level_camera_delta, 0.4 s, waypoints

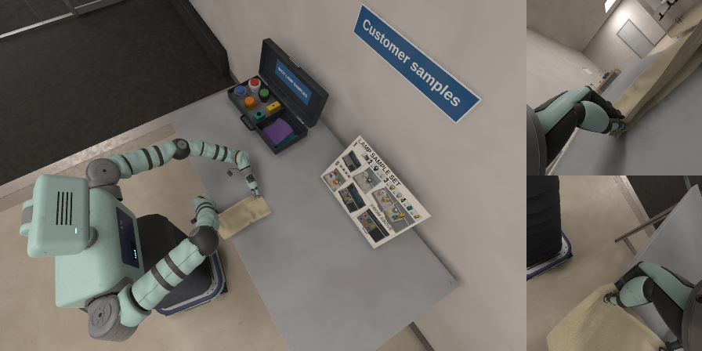R -243 1185 358, 35 86 -36, -37 48 80, 0, tips 13 36 105, 14 44 105, 3 40 106. L -56 1189 464, 24 88 -41, -44 48 76, 0, tips 11 -33 105, 19 -39 104, 7 -41 106. Base. Camera 1207, -1 90 44, 100 2 0

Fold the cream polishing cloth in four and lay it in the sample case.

R502500501500500500500t502521491i502487494m501491495 L502501503501500501500t504477491i497513494m498508496 B500500500
